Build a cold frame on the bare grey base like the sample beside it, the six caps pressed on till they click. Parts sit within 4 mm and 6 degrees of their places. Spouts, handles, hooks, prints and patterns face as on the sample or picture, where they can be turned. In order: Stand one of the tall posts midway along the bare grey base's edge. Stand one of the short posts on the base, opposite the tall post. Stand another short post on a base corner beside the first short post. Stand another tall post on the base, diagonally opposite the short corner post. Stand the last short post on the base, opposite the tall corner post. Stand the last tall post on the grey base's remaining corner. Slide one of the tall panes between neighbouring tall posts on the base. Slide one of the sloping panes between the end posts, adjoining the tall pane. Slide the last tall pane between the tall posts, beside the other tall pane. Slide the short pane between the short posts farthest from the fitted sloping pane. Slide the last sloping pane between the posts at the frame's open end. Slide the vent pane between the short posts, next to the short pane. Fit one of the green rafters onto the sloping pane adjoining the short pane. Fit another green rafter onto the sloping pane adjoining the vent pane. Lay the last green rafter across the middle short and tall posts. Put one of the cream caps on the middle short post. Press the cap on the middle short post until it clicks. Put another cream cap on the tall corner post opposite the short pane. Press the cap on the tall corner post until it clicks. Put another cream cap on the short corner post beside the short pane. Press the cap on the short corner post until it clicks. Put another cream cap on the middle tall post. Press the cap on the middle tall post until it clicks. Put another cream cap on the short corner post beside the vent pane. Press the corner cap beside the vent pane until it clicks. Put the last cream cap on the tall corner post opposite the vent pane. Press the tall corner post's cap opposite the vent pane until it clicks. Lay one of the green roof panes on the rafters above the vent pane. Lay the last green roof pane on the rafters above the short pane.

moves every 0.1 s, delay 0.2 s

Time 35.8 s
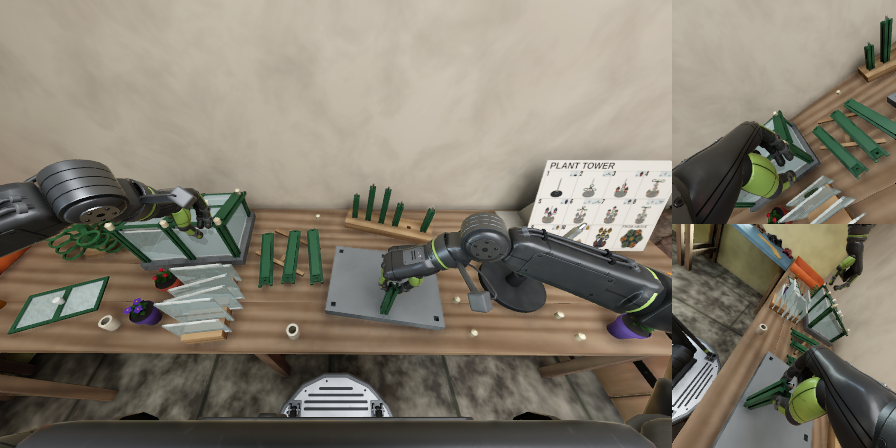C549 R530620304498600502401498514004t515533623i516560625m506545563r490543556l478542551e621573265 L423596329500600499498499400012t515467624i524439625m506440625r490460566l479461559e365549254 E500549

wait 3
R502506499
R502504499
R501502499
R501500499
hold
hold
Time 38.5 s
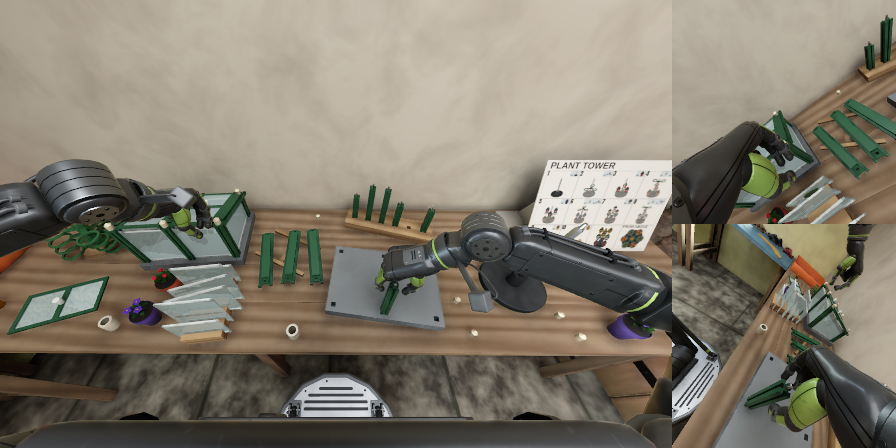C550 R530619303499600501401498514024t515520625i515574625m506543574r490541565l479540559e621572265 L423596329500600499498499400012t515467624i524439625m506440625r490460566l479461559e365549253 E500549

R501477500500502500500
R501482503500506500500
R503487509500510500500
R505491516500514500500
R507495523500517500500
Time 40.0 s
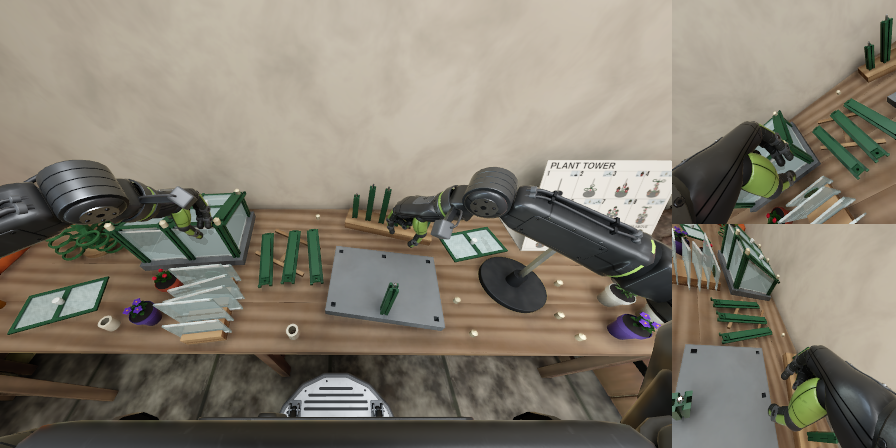C550 R539609336499600500435499576024t515520625i515574625m506543574r490540566l478539559e617571273 L423596329500600499498499400012t515467624i524439625m506440625r490460566l479461559e365549253 E500549

R509502530500518500500
R509503531501518500500
R509503531501518500500
R509503531500518499500
R508503530500517499500
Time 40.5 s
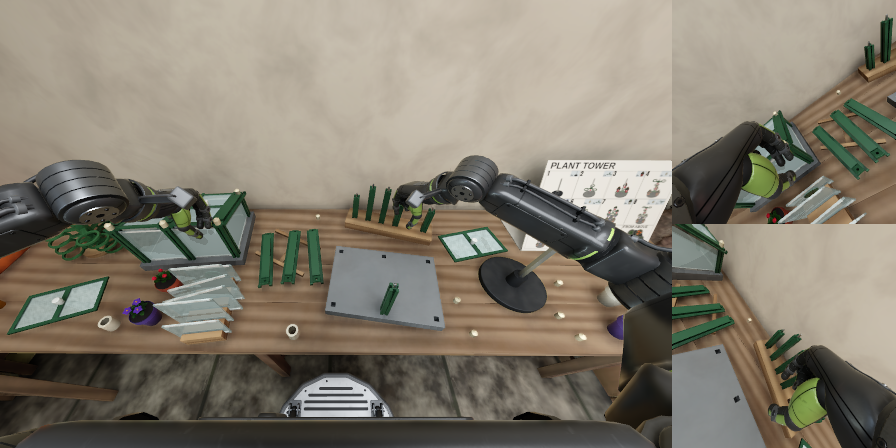C550 R544611353500600500465500594024t515520625i515574625m506543574r490540566l478539559e611573281 L423596329500600499498499400012t515467624i524439625m506440625r490460566l479461559e365549253 E500549

R508504529501517500500e484500516
R509504529501518500500
R509505528500518500500
R508507526500517499500
R506508523501517499500
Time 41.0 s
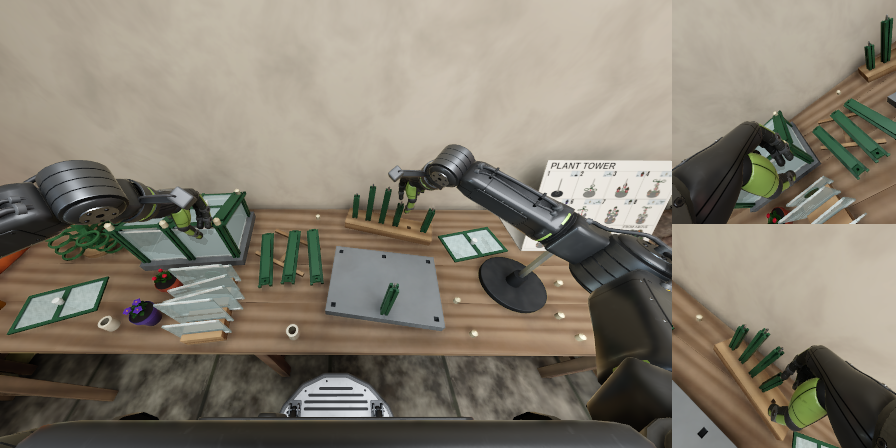C550 R549614370500600500498500600024t515520625i515574625m506543574r490540566l478539559e601574290 L423596328500600499498499400012t515467624i524439625m506440625r490460566l479461559e365549253 E500549

R505509519501516500500
R504509513500512500500
R503508506500508500500
R502504501
R501501499501501499500
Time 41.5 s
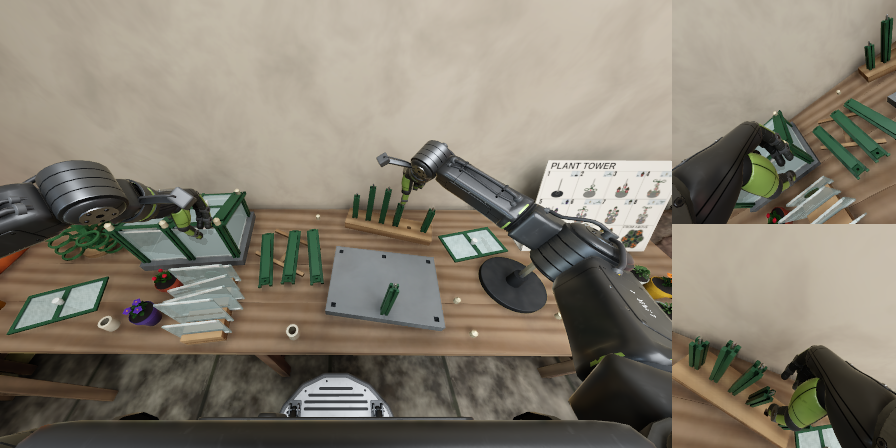C550 R552619381501600500525500597024t515520625i515574625m506543574r490540566l478539559e593576295 L423596328500600499498499400012t515467624i524439625m506440625r490460566l479461559e365549252 E500549

hold
R500499498500500500500
hold
R501499499
hold
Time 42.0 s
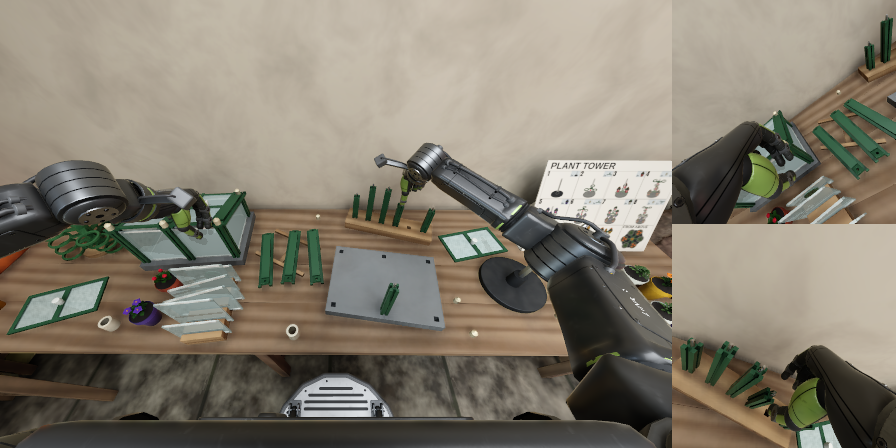C550 R552620381501600501527499596024t515520625i515574625m506543574r490540566l478539559e593577295 L423596328500600499498499400012t515467624i524439625m506440625r490460566l479461559e365549252 E500549

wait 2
R501501499500499500500
R501504499500497500500
R502508500500495501500
R502511500500494501500
R502514499
R501516499
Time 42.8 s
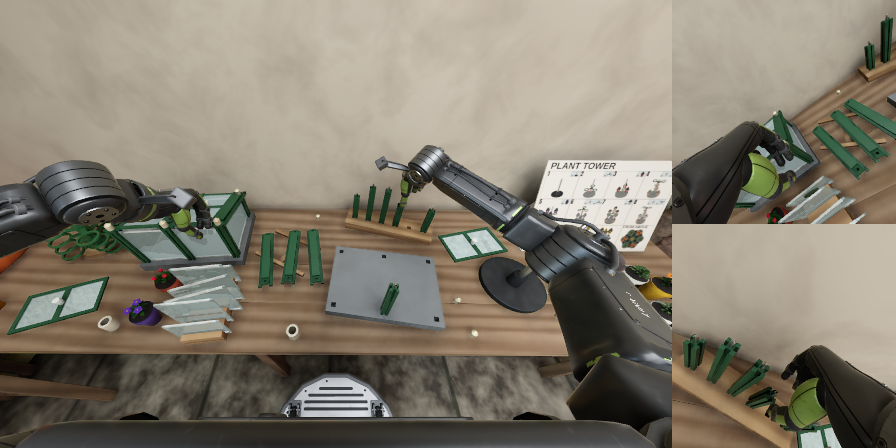C550 R552623382501600500522500598024t515520625i515574625m506543574r490540566l478539559e593578294 L423596328500600499498499400012t515467624i524439625m506440625r490460566l479461559e365549252 E500549

R500515499
R500512499
R500509499
R501507499
hold
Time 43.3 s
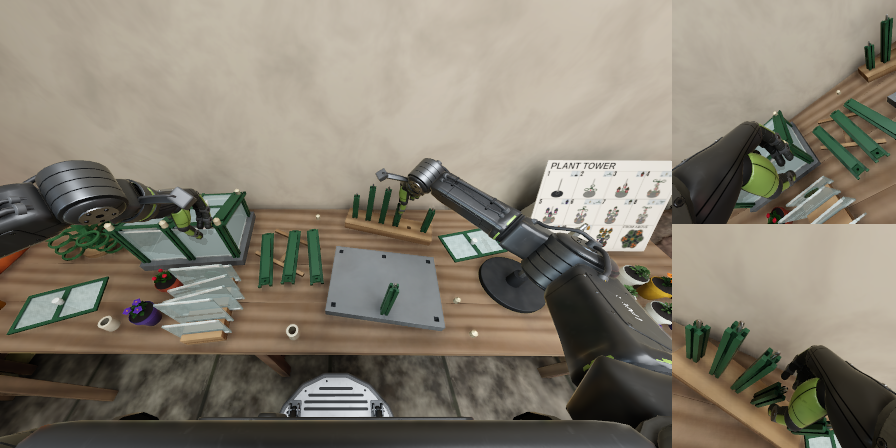C550 R552631382500600500520500598024t515520625i515574625m506543574r490540566l478539559e592581293 L423596328500600499498499400012t515467624i524439625m506440625r490460566l479461559e365549252 E500549

hold
hold
Rt500506500i500495500
hold
Rt500506500i500495500
Rt500506500i500495500
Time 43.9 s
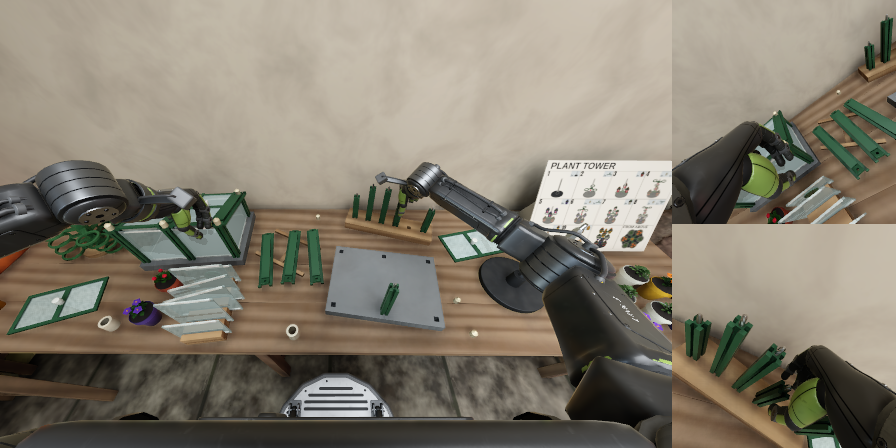C550 R552632382500600500520500598020t515522625i515572625m506543574r490540566l478539559e592582293 L423596328500600499498499400012t515467624i524439625m506440625r490460566l479461559e365549252 E500549

Rt500505500i500495500
Rt500505500i500495500
Rt500505500i500495500
Rt500505500i500495500
Rt499506500i500494500
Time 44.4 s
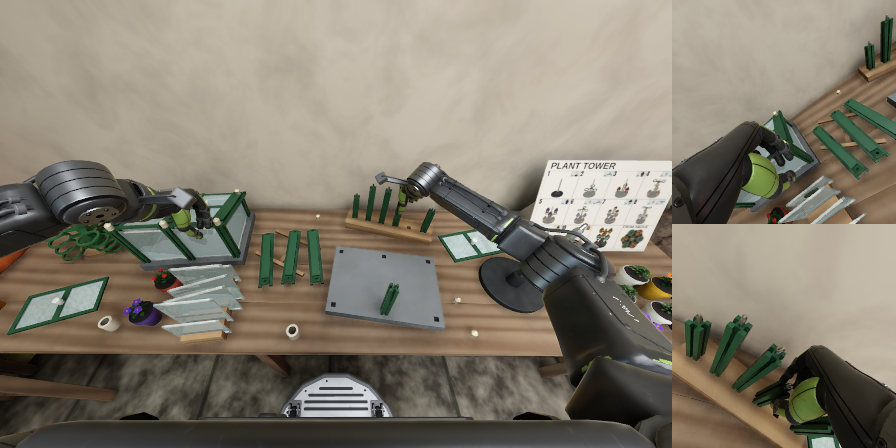C550 R552632382500600500520500598009t515530625i515565626m507543574r490540566l478539559e592582293 L423596328500600499498499400012t515467624i524439625m506440625r490460566l479461559e365549252 E500549

Rt500507498i501493498
Rt501513495i502487495m500500497r500500497l501500498
Rt502518493i503482493
Rt502519493i503483494m500500497r500500497l501501497
Rt502520493i503482494m500500497r500500497
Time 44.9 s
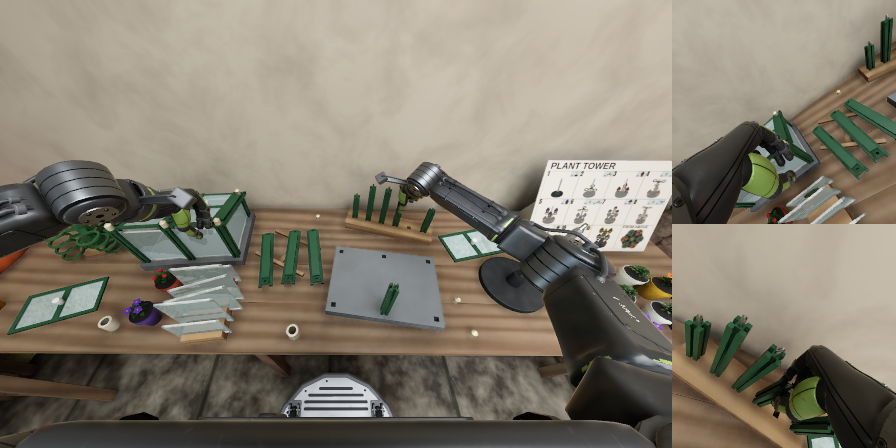C550 R552632382501600500520500598005t515533625i515562625m507544572r490540564l479539559e592582293 L423596328500600499498499400012t515467624i524439625m506440625r490460566l479461559e365549252 E500549

Rm500500497l501500498
Ri503481493m500500497r500500497l500500498
Rt502520493m500500497l500500498
R500496499t502521493m500500497r500501497l500500498
R500490499m500500497r500501497l500501498
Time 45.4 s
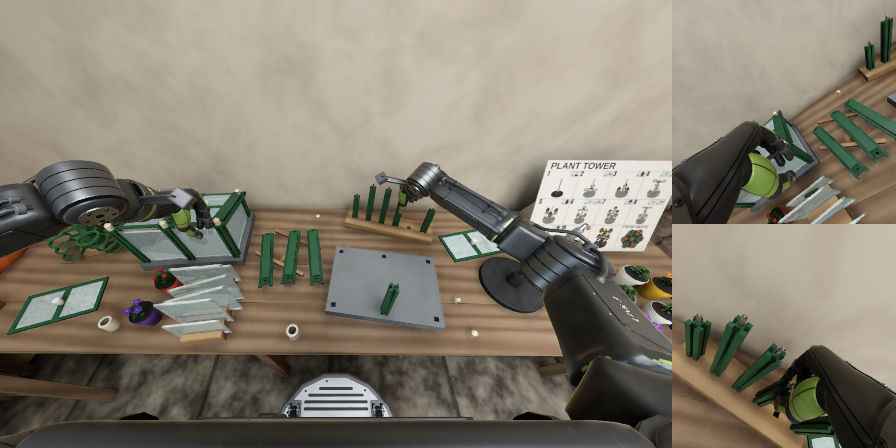C550 R552632382500600500520500598005t515533624i515562625m507544568r490540560l479540555e592582293 L423596328500600499498499400012t515467624i524439625m506440625r490460566l479461559e365549252 E500549

R501484499m500500497l500501498e503491502
R501481498500499500500
R499476495m500501498r500501499l500501498
R496471490500499500500
R491473478500498500500
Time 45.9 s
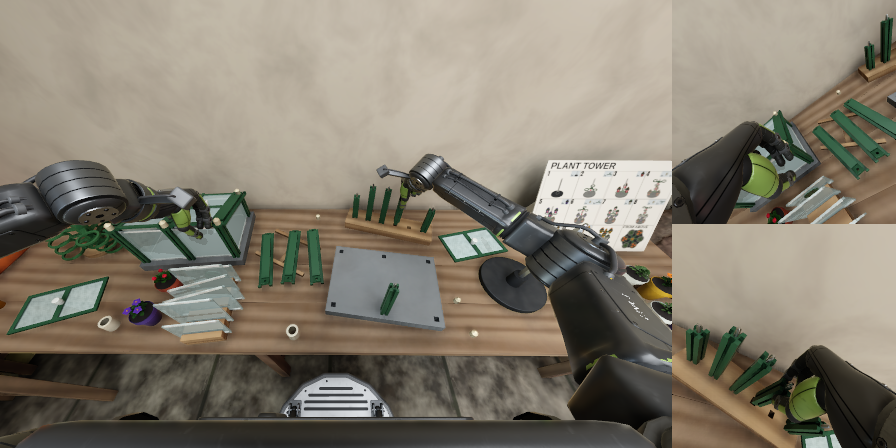C550 R552624381501600501519499598004t515533625i515562625m507544564r490541557l478541552e594578293 L423596328500600499498499400012t515467624i524439625m506440625r490460566l479461559e365549252 E500549

R485482464500498501500r500501499
R480492455500498501500
R479500451499498500500e510505490
R480507453e507505492
R481512457499499500500e505508492
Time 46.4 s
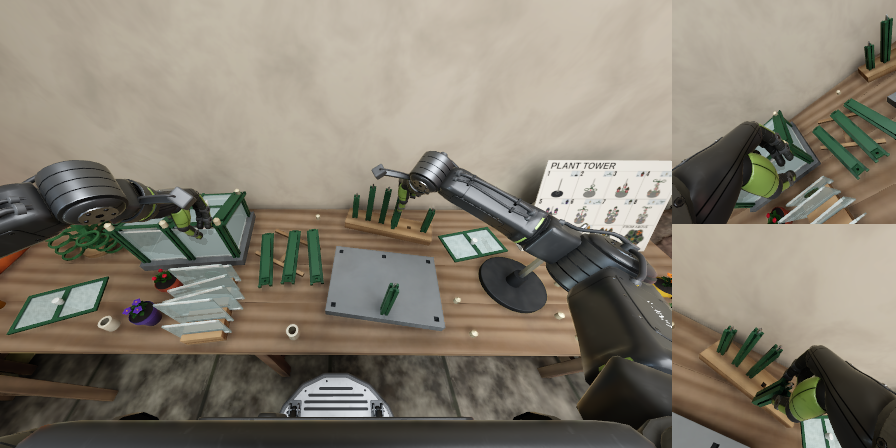C550 R543616362500600501516499599005t515533625i515562625m507545563r490542556l478542551e600578289 L423596328500600499498499400012t515467624i524439625m506440625r490460566l479461559e365549253 E500549

R485514467499498500500
R491513480
R497510491
hold
hold
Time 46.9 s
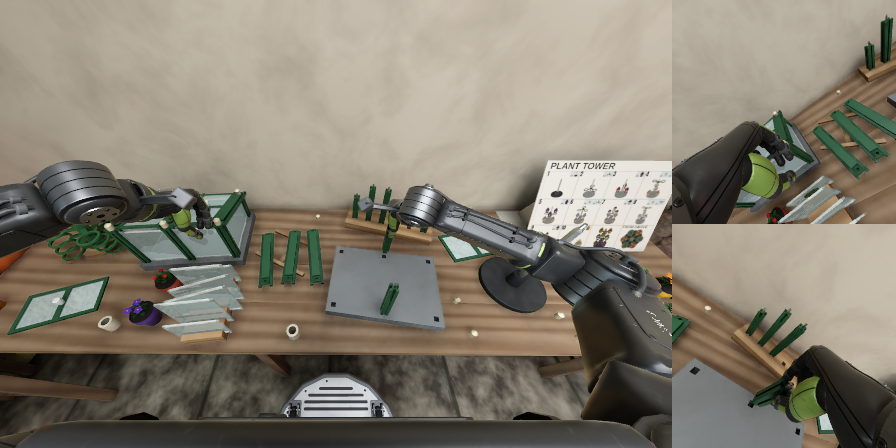C550 R536623348500600500514500599005t515533625i515562625m507545563r490542556l478542551e602582286 L423596329500600499498499400012t515467624i524439625m506440625r490460566l479461559e365549253 E500549

R500499499500500501500
hold
hold
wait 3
R502502498501500499500
R503505497502499499500
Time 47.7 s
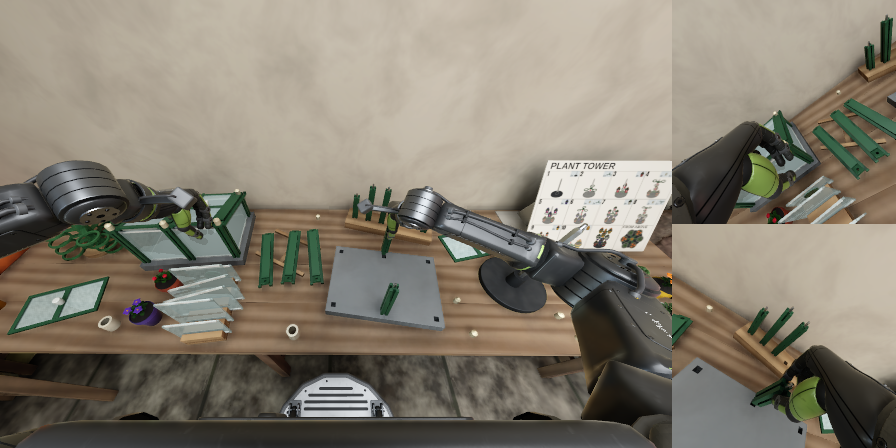C550 R536623348499600500514500599005t515533625i515562625m507545563r490542556l478542551e602582286 L423596328500600499498499400012t515467624i524439625m506440625r490460566l479461559e365549253 E500549

R503507497503499499500
R502508497503499499500
R501507498
R501506499
R501505500
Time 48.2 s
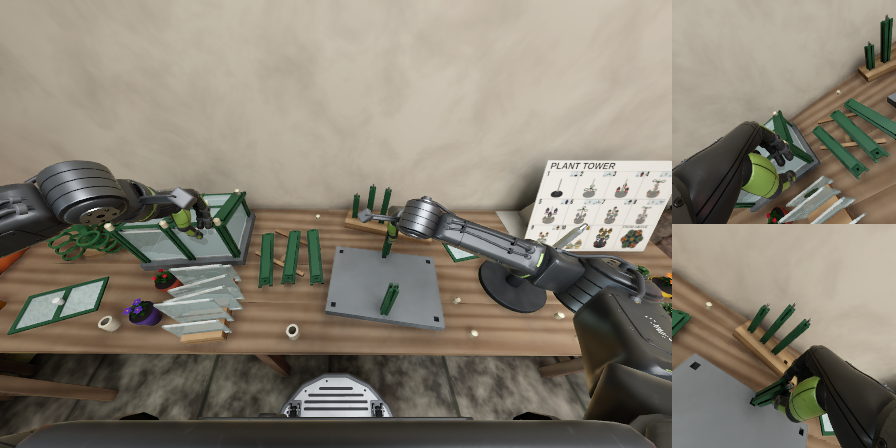C550 R537627347501600504512496599005t515533625i515562625m507545563r490542556l478542551e603584284 L423596329500600499498499400012t515467624i524439625m506440625r490460566l479461559e365549253 E500549

R501504499
hold
R501502499
hold
hold
hold
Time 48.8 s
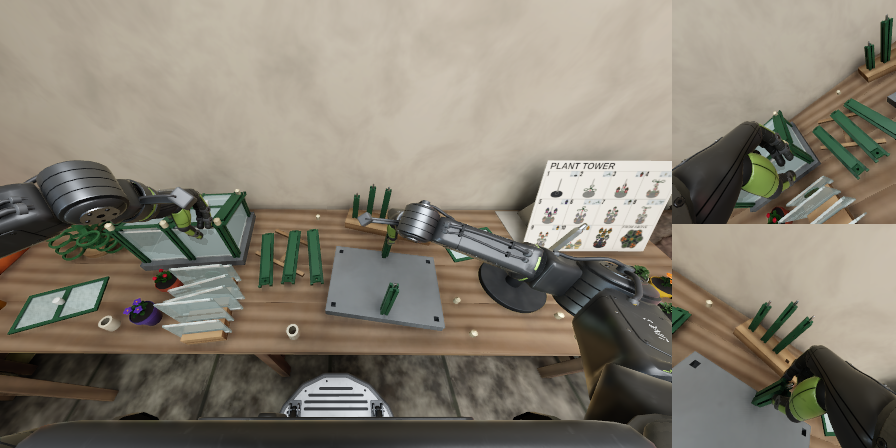C550 R537629347501600504512496599005t515533624i515562625m507545563r490542556l478542551e603585283 L423596329500600499498499400012t515467624i524439625m506440625r490460566l479461559e365549253 E500549

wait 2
R501504498t503529487i505472487
R502507498t505535483i507467483
R502509498i507466483
R502511498t505535483i506466482
R502512498
R502512497
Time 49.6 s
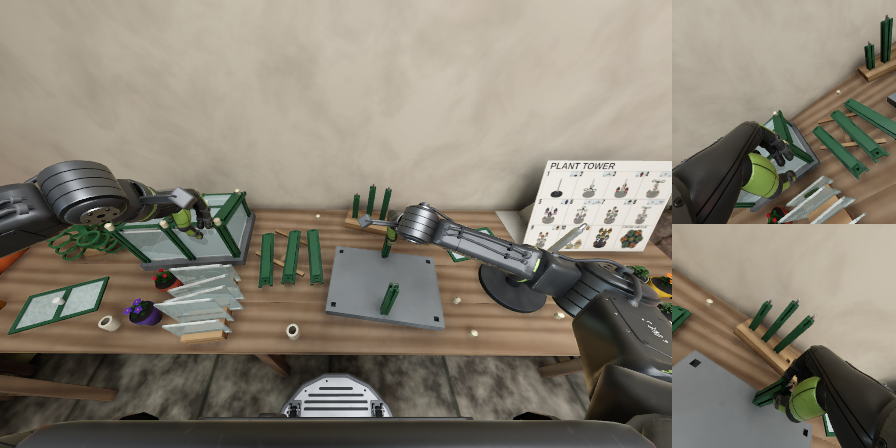C550 R537631347501600504512496599004t515534624i515562625m507545563r490542556l478542551e603586283 L423596329500600499498499400012t515467624i524439625m506440625r490460566l479461559e365549253 E500549

R502511497
R503513497
hold
hold
hold
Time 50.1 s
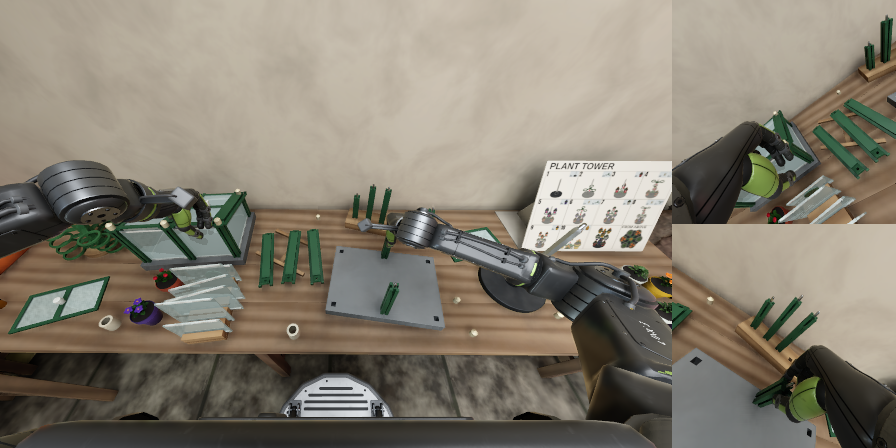C549 R537633348500600506512494599004t515534624i515562625m507545563r490542556l478542551e603587283 L423596329500600499498499400012t515467624i524439625m506440625r490460566l479461559e366549254 E500549

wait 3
R503509498
R502506498
R501503499
R500501499
R500500499
hold
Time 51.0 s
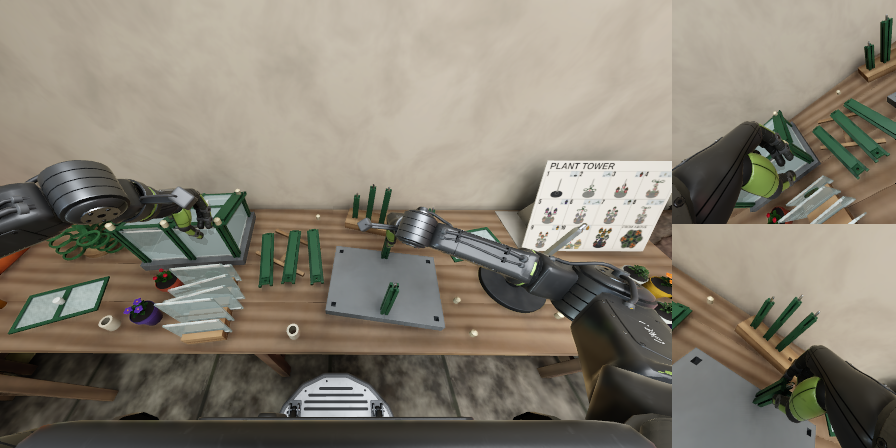C550 R537633347501600504512496599004t515534624i515561625m507545563r490542556l478542551e602587283 L423596329500600499498499400012t515467624i524439625m506440625r490460566l479461559e365549253 E500549

hold
R501500498t502519493i503482493
Rt500499500i500499500
Rt500498500i500502500
R501499499t500496500i500504500
Rt500489500i500510500m500500502r500499502l500499501
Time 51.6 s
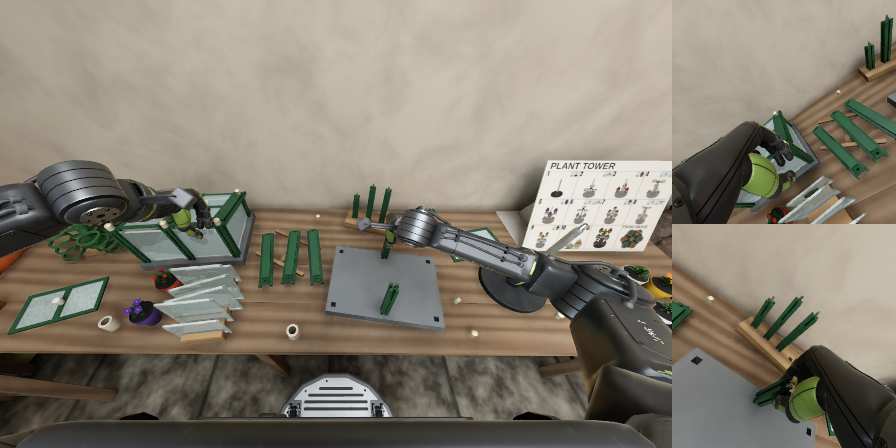C550 R537633347501600504512496599007t515532624i515563625m507545563r490542556l478542551e602587283 L423596329500600499498499400012t515467624i524439625m506440625r490460566l479461559e365549253 E500549

Rt500487500i500512500m500497504r500497503l501497503
Rt500491500i500506500m500500506r500498506l500499504
Rt500497500i500501500m499500506r500499504l500499503
Rt500501500i500498500m499500506r500500503l501499506
Rm500500505r500500502
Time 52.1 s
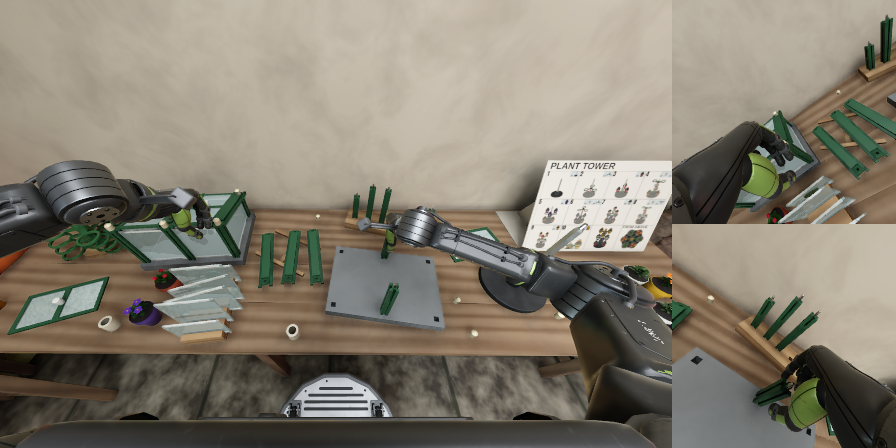C550 R537633347501600504512496599023t515520624i515574625m507544569r490540561l478540554e602587282 L423596329500600499498499400012t515467624i524439625m506440625r490460566l479461559e365549253 E500549

Rm500500502r500500502
Rm500500502r500500502
Rr500500502
Rt500499500i500501500r500500502
R501495499t500498500e501496502
R500489499r500500501e501493504
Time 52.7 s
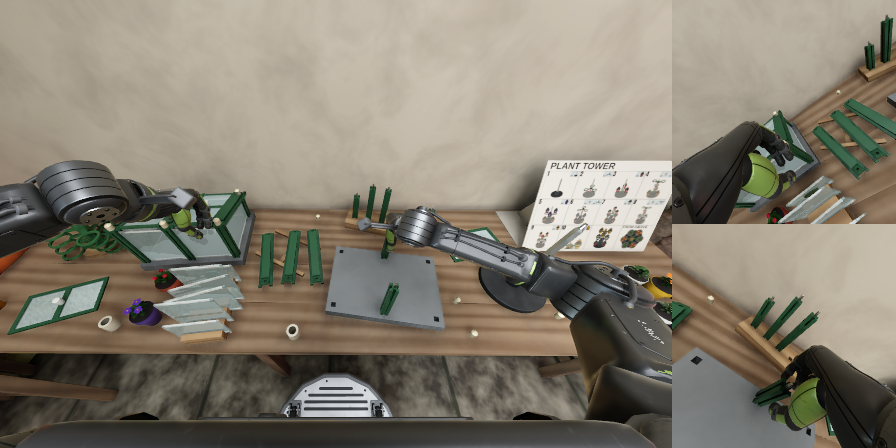C550 R537633347501600504512496599022t515521624i515573625m506543574r490540565l479539559e602587282 L423596329500600499498499400012t515467624i524439625m506440625r490460566l479461559e365549253 E500549

R500482499
R501476499
R504471501500501500500
R508469504499502500500
R518472512499503500500
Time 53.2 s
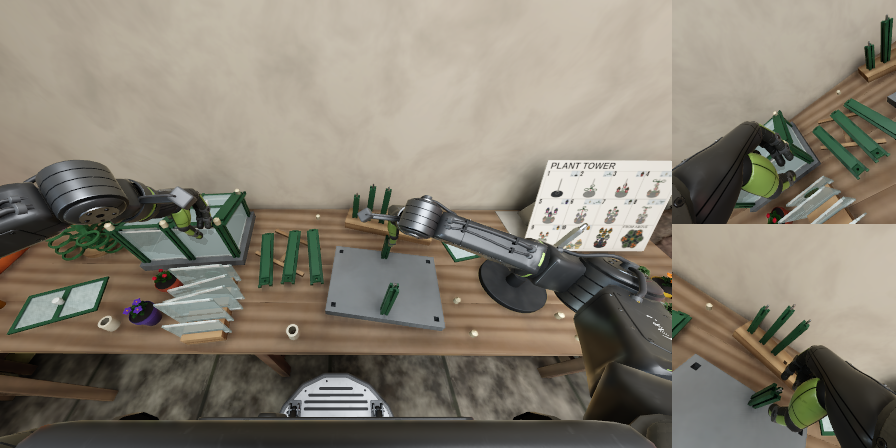C550 R537622347501600504513496599024t515520624i515574625m506543574r490540566l479539559e603582285 L423596329500600499498499400012t515467624i524439625m506440625r490460566l479461559e365549253 E500549

R531478522499504500500
R540487528499504501500
R543494530500504501500e512488493
R544500530500503500500
R544503530500503500500
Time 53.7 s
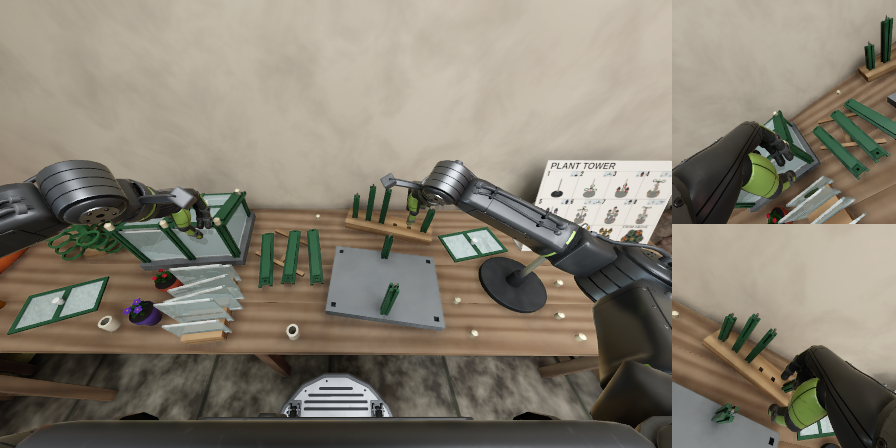C550 R554613359501600502520498598024t515520624i515574625m506543574r490540566l479539559e608575283 L423596329500600499498499400012t515467624i524439625m506440625r490460566l479461559e365549253 E500549

R541506528500504500500
R537508526500504500500
R527510519500503500500
R516511511
R507508504
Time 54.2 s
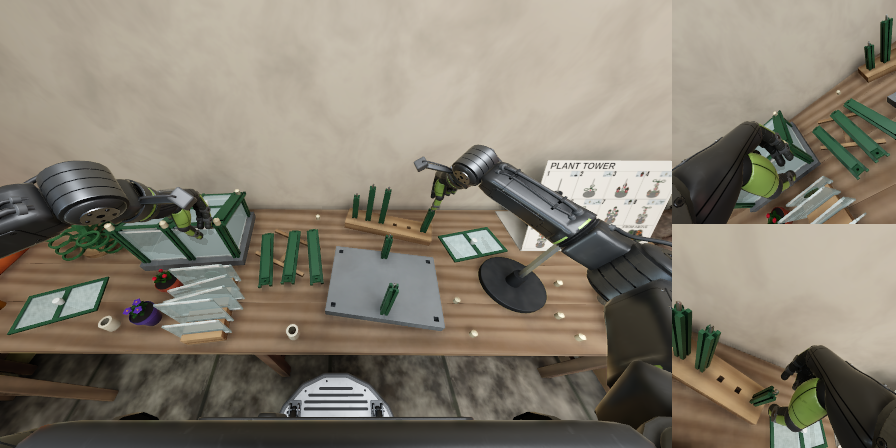C550 R575617374500600500526500597024t515520624i515574625m506543574r490540566l479539559e608574283 L423596328500600499498499400012t515467624i524439625m506440625r490460566l479461559e365549253 E500549

R502503500
hold
R500499498500501500500
hold
hold
